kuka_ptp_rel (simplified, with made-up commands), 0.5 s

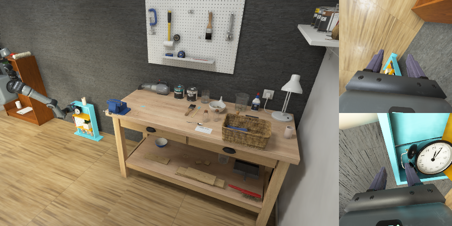R joints 38 32 -104 52 64 -18 -11, 627 -309 516, 100 2 0, 0 0 -100, 50. L joints 126 50 -118 133 -74 6 90, 404 230 797, 20 0 -98, 97 17 19, 62. Torso joints 162. Base. Camera -1393 -2232 1812, 84 24 -50, 28 -96 0

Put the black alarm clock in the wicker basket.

R: PTP_REL {A1 1.80, A2 -5.45, A3 -0.29, A4 -11.23, A5 -4.01, A6 1.88, A7 6.72}
L: PTP_REL {A1 -0.03, A2 0.04, A3 -0.04, A4 0.03, A5 0.01, A6 -0.07, A7 -0.01}
